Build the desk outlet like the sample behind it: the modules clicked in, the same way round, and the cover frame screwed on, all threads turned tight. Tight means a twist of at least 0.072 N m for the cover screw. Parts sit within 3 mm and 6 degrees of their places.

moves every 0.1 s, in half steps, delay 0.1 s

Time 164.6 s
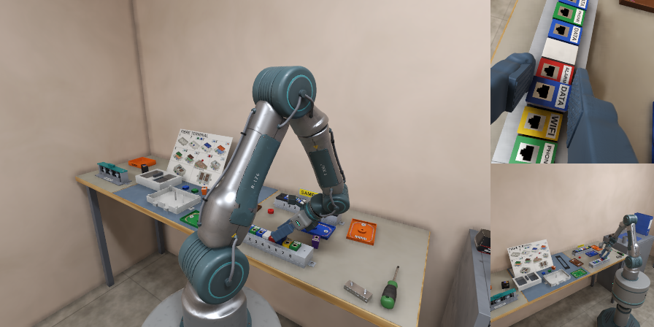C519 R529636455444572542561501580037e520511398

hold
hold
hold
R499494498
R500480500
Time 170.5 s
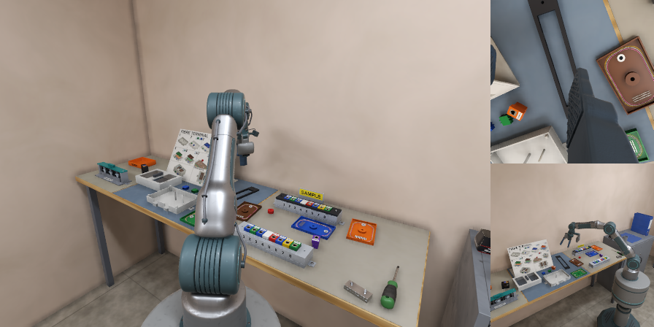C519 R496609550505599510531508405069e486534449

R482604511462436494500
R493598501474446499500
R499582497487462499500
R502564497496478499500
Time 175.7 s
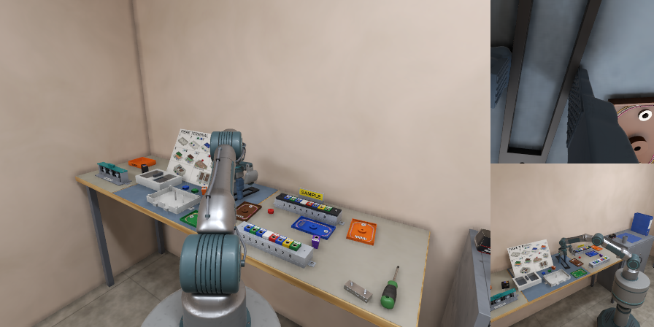C519 R493651552508599491569488428056e484559465

R501418496503504500500
R501404493507508498500
R505392483518514498500
R509392473530520500500
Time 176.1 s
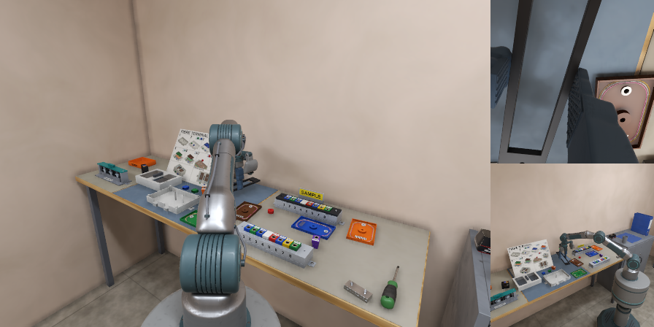C519 R494630550509600499563494423056e484548459

R512402458541524501500
R516422447547526501500
R520442431549528503500
R524458416546528505500
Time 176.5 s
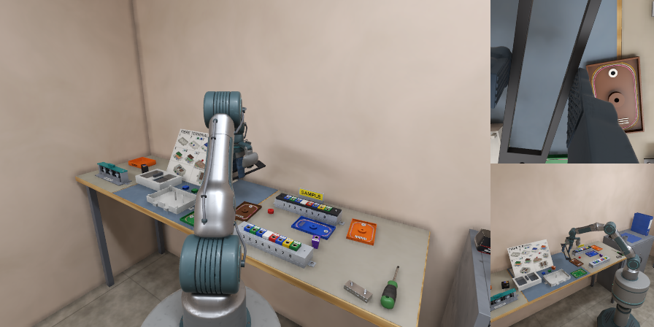C519 R497615539510595531547523415056e484520434

R528476399540532510500
R531488385531536514500
R532496373517542517500
R533498366505544520500
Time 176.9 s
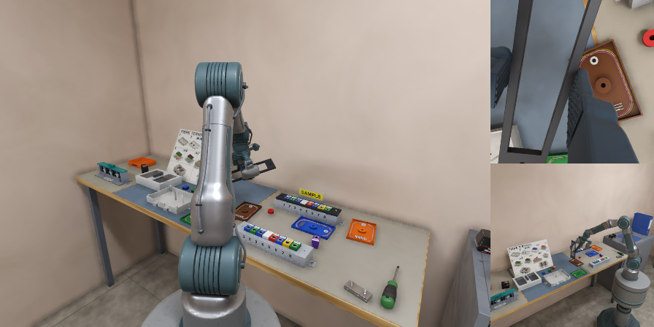C519 R502613518511588546524543413056e485506407

R533500366498544522500
R534500364496544522500
R533502362490544522500
R532504359479544521500
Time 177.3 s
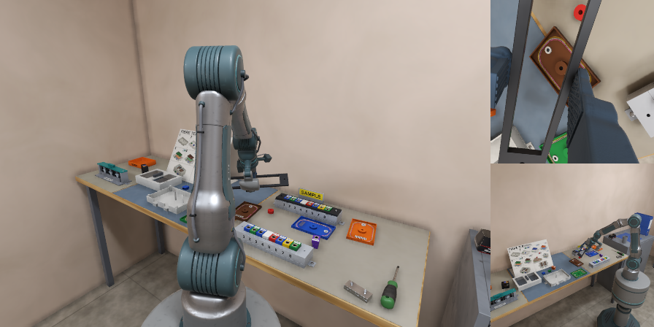C519 R509613491511590542489543410056e484501387

R531506358459544524500
R531512356443542527500
R528526361439540527500
R525542372445536524500
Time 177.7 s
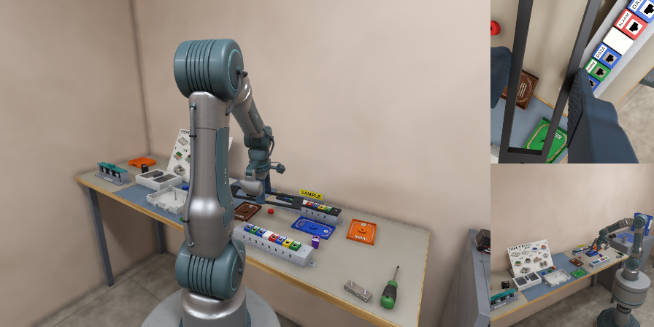C519 R516617459500600504453504412056e484500382

R519562402461530516500
R512576436476522511500
R506574468489514505500
R501560487
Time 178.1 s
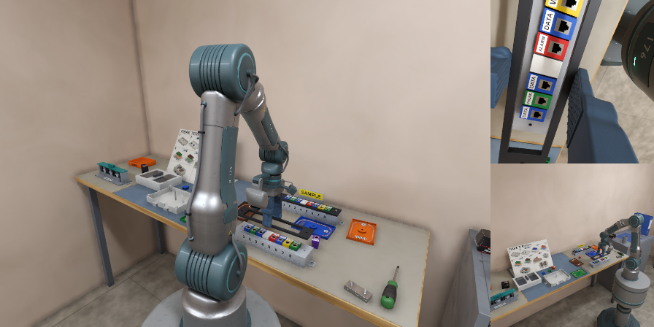C519 R518632448493599490441488420056e490502391

R499534496500502500500
hold
hold
hold
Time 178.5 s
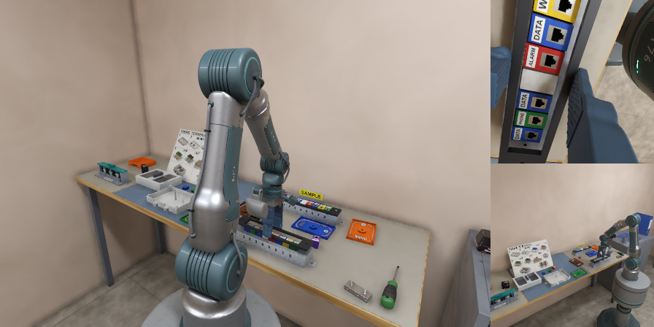C519 R518635447492599490441488420056e492503394

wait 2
R498498501
R497498502
hold
R499498498
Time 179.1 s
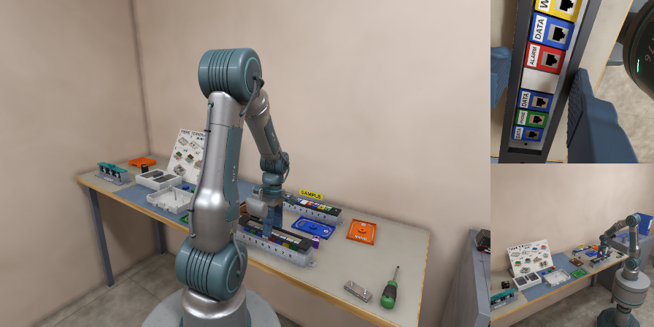C519 R518635448492599490441488420056e492503395

hold
hold
R494504502509500488500
R491512504516500478500
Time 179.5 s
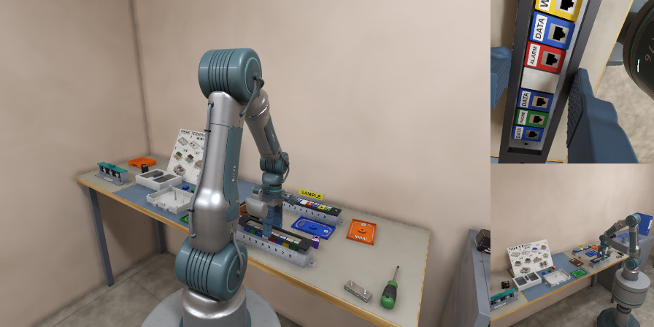C519 R518635448495600492441490420056e491503394

R488514501519500476500
R496512501517500483500
R500510500510500490500
R503506498
